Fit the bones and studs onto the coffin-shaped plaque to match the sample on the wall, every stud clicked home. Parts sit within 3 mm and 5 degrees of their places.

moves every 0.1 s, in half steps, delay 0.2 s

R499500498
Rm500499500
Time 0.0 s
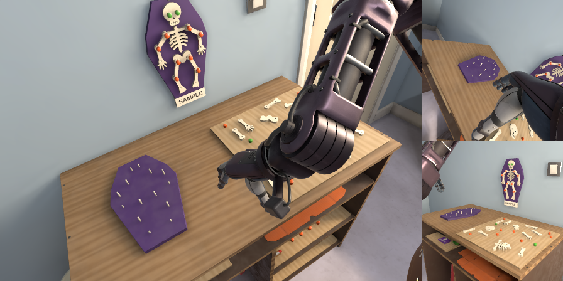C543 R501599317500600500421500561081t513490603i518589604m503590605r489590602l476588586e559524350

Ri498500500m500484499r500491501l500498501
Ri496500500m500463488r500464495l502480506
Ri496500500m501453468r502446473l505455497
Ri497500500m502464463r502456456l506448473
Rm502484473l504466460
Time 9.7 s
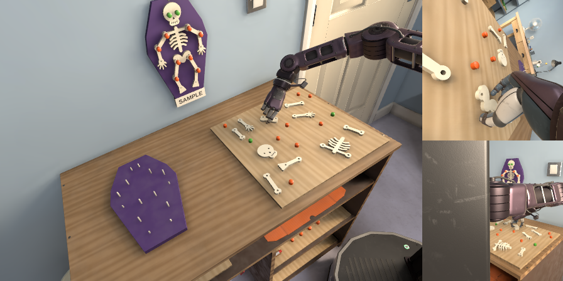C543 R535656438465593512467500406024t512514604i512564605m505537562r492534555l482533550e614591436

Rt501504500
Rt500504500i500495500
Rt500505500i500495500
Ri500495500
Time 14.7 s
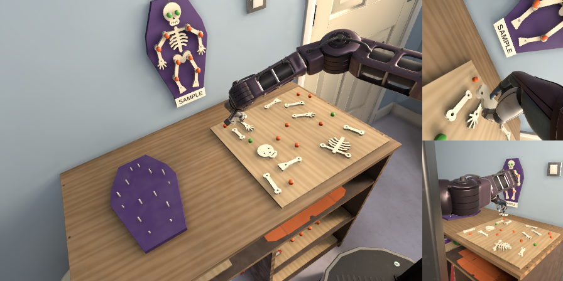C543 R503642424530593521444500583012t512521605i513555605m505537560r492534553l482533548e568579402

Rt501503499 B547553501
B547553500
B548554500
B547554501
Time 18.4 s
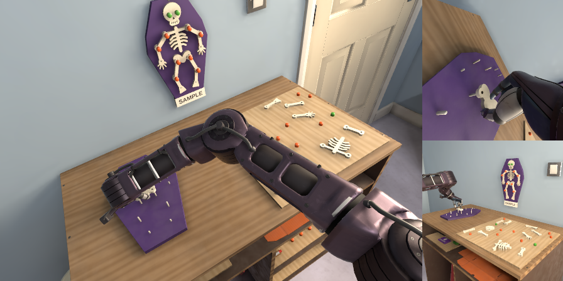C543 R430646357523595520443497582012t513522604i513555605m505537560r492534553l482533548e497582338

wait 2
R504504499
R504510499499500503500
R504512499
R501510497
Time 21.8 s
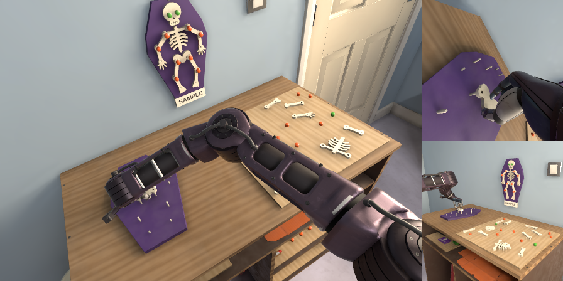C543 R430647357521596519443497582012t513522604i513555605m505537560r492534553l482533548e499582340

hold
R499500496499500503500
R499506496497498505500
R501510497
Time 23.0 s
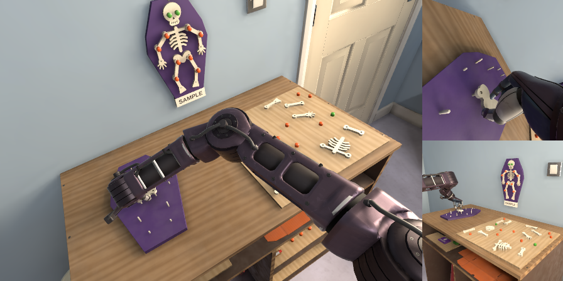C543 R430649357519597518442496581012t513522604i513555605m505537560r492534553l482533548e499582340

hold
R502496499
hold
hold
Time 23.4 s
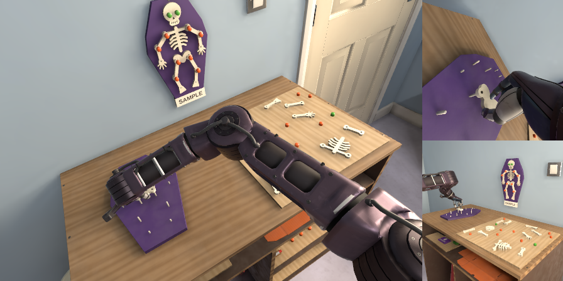C543 R430646357518597518442496581012t513522604i513555605m505537560r492534553l482533548e499581340

hold
R503504497
R504510499
R504512499
R502510499
R501506497
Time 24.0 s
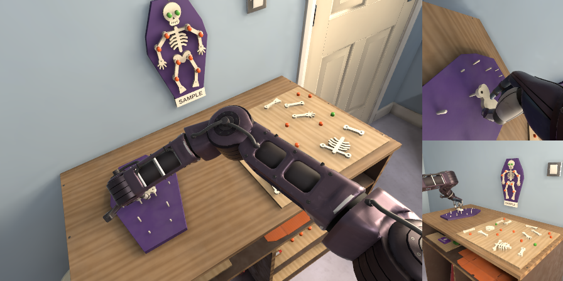C543 R430647357518597518442496581012t513522604i513555605m505537560r492534553l482533548e500582340

hold
hold
hold
R501490497
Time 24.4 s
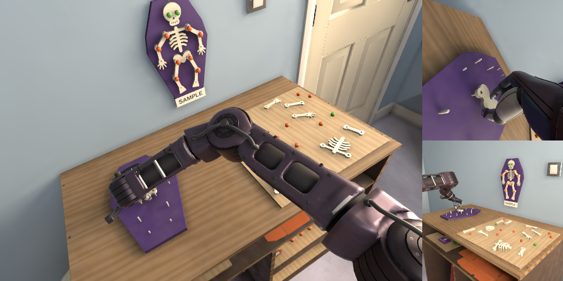C543 R430649357518597518442496581012t513522604i513555605m505537560r492534553l482533548e499583340

R501482497
R501482497
R503488497
hold
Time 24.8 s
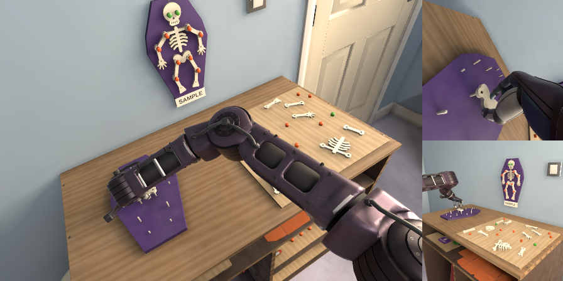C543 R430647357518597518442496581012t513522604i513555605m505537560r492534553l482533548e500582340

R502498499
hold
hold
R501498497
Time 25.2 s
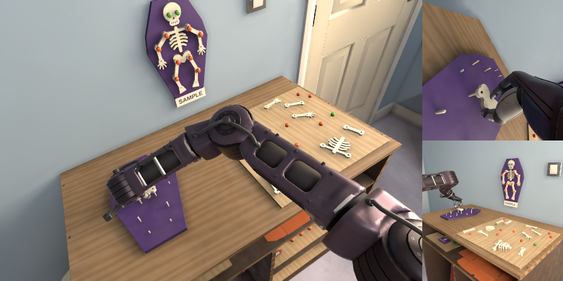C543 R430646357518597518442496581012t513522604i513555605m505537560r492534553l482533548e500582341

R501500497498498501500
R501506497
R501510497498498501500
R501512497
R501508497
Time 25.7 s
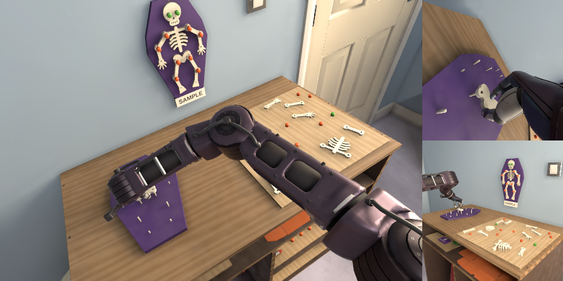C543 R430647357518597517441497581012t513522604i513555605m505537560r492534553l482533548e500582341

hold
hold
hold
R502490499
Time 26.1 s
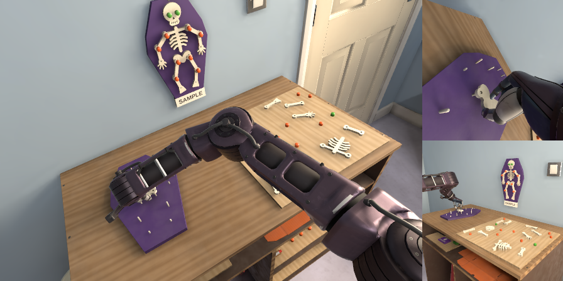C543 R430649357518597517441497581012t513522604i513555605m505537560r492534553l482533548e500583341

R502482499
R501482497
R501488497
hold
hold
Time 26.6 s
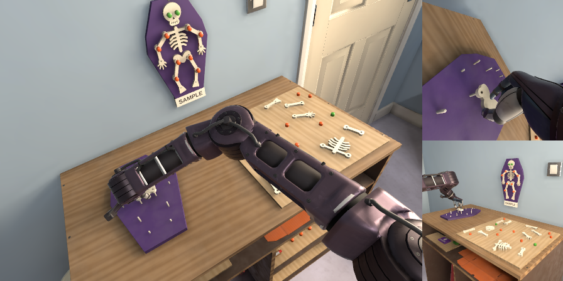C543 R430647357518597517441497581012t513522604i513555605m505537560r492534553l482533548e500582341

hold
R502504499
R504510499501500502500
R503512497e497500499
R501510497
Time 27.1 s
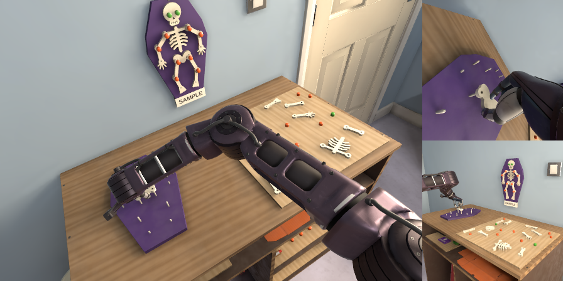C543 R430647357518597517441497581012t513522604i513555605m505537560r492534553l482533548e500582341

R501506497
hold
hold
hold
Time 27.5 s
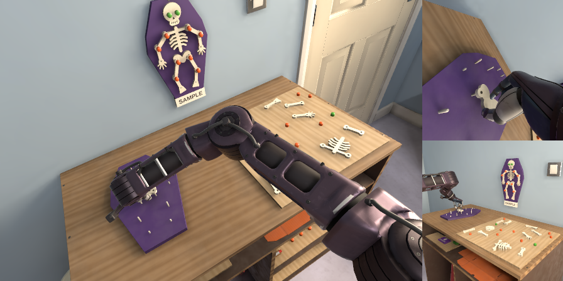C543 R430649357517597517441496581012t513522604i513555605m505537560r492534553l482533548e500582341

R501506497498502501500
R502514499
R502520499498502501500
R501520497
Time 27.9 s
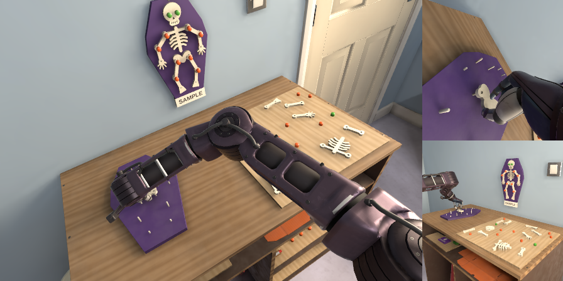C543 R430650357517597516442497581012t513522604i513555605m505537560r492534553l482533548e500582341

R501514497
hold
hold
hold
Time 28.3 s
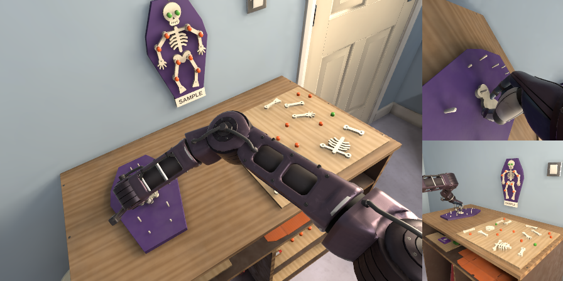C543 R430654357517597516442497582012t513522604i513555605m505537560r492534553l482533548e499585340

Rt499501500i500498500
Rt501500500i500499500
Rt500498500i500502500
Rt500496500i500504500
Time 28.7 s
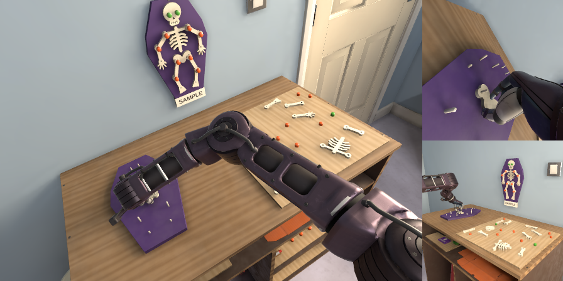C543 R430654357517597516442497582012t512522604i512555606m505537560r492534553l482533548e499585340

Rt500492500i500510500m500500501
Rt500495500r500500501l500500501
Ri500505499m500500501
Rt500499500m500500502r500500502
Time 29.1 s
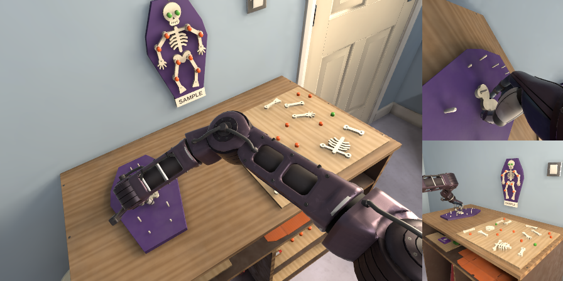C543 R430654357517597516442497582021t512516604i513562606m505537560r492534553l482533548e499585340

Rl501500501
hold
R501490497
R501474497r500499500
R504452499
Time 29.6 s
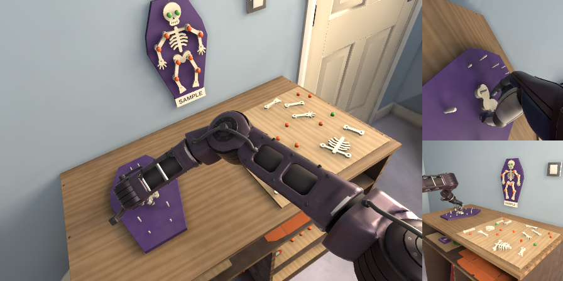C543 R430654357517597516442497582024t512515604i513564605m505537562r492534555l482533550e499585340

R508434500500498500500
R535430504498492501500
R576440516494482502500e595474556
R615460525492476500500e639490570
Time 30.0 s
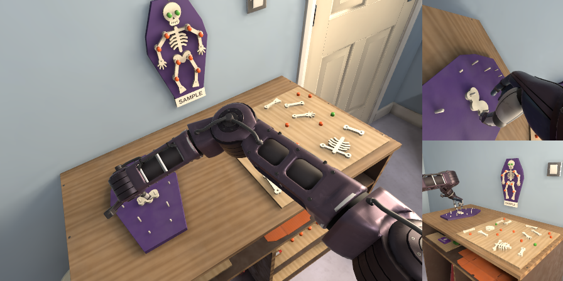C543 R431644357517597516441497581024t512515604i513564605m505537562r492533555l482533550e501581342

R637482528490474501500e661516565
R641496527490478501500
R642500527490482503500
R641500527493488504500
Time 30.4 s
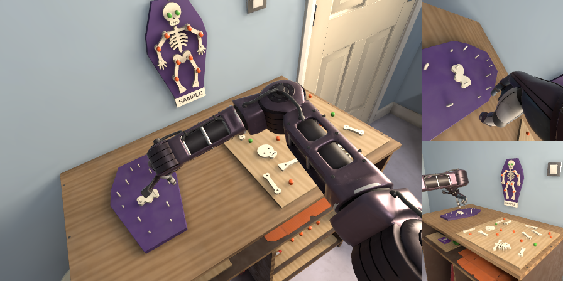C543 R453637362513598513430500571024t512515604i513564605m505537562r492533555l482533550e525579353

R643502529493494504500
R643504529493502504500e655548473
R641502529494508506500e651514459
R642498531495514506500
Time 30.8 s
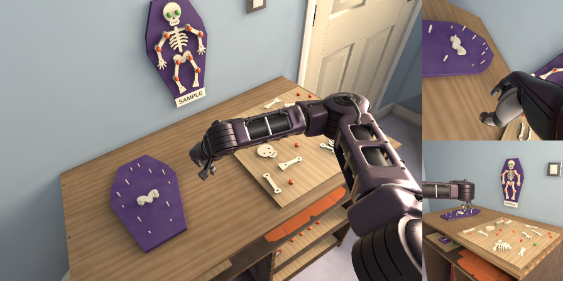C543 R480637367508599509425501566024t512515604i513564605m505537562r492533555l482533550e558592356

R642496531497520505500
R639498530495526506500
R637500530495532506500e603516422
R637506528495538506500e588518420
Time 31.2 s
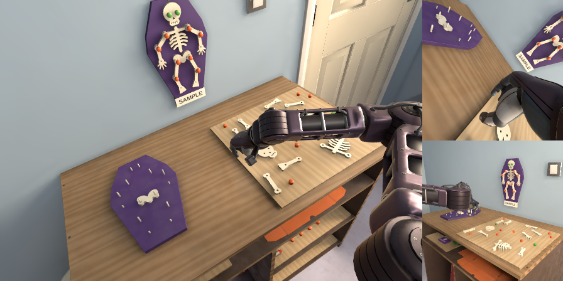C543 R508637373504600505432499573024t512515604i513564605m505537562r492533555l482533550e586595346

R632516528495542506500e576522420
R610532522497538503500
R569548514497526503500
R531548505498512501500
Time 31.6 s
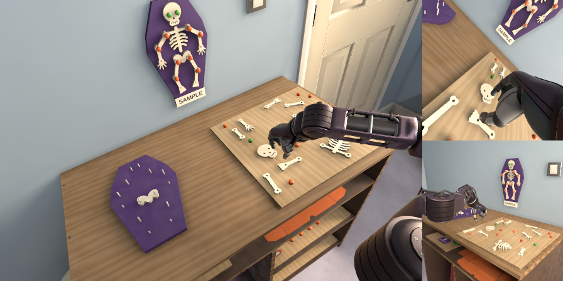C543 R534639379500600501453499588024t512515604i513564605m505537562r492533555l482533550e605598330

R509530501
R500512500
hold
hold
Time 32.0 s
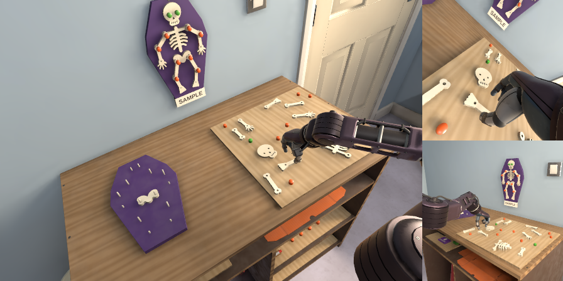C543 R541647380499600500460500592024t512515604i513564605m505537562r492533555l482533550e609601324

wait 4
R496500499
hold
hold
hold
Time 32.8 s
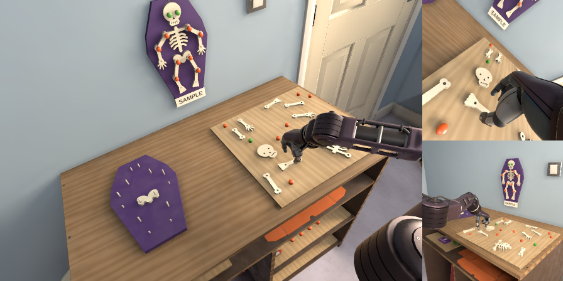C543 R541647381500600500460500592024t512515604i513564605m505537562r492533555l482533550e609601324

R502510499500502500500t500505500i500496500e499494503
R505524503e501482504
R506538505e500480506
R505542503t500504500i500497500e495482510
R502530499i500497500e496486508
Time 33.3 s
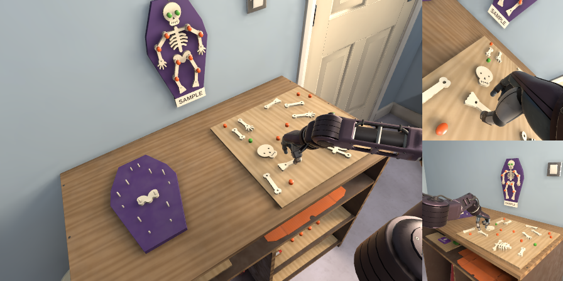C543 R541649381500600500461500592019t513518604i513562605m505537562r492533555l482533550e609600324

Rt500503500e496484508
Rt500503500i500497500
Rt500504500
Ri500497500
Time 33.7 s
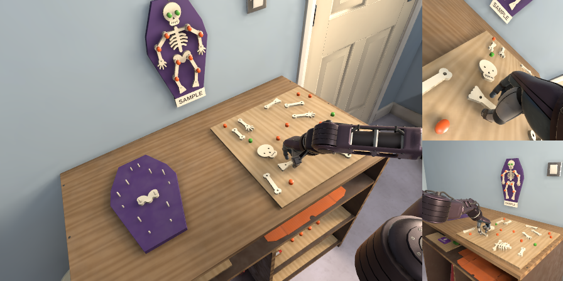C543 R542655381500600500461500592014t513521604i513559605m505537562r492533555l482533550e609597326

Rt500503500
Rt500503500i500497500
R497500499t500503500i500497500
Rt500504500
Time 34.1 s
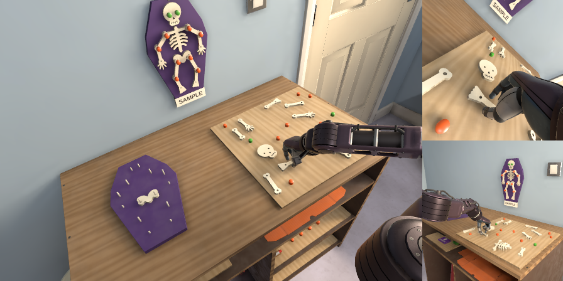C543 R542655381500600500461500592009t513525604i513556605m505537562r492533555l482533550e609596326

Rt500504500i500497500
Rt500504500i500497500
Rt500504500
Rt500502499i500499499
